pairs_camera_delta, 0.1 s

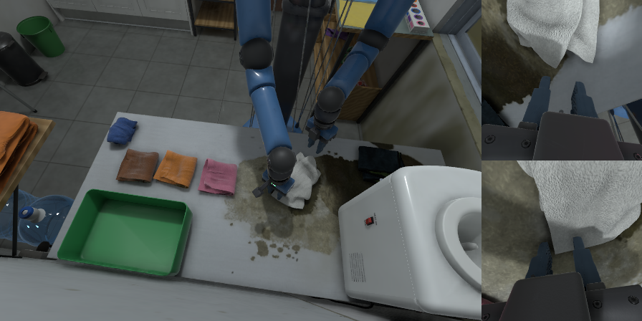R 127 115 803, 6 52 85, 76 53 -38, 30. L 285 -53 844, 7 58 81, -61 -62 50, 30. Base. Camera 1540, 2 -46 -89

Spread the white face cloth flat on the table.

R: position x=+1 y=+3 z=+9 rotation rx=+0.1 ry=+0.2 rz=+1.6 | L: position x=-2 y=+4 z=-3 rotation rx=-2.0 ry=+4.9 rz=+5.9 | base forward=+0 left=+0 turn_left=+0.0
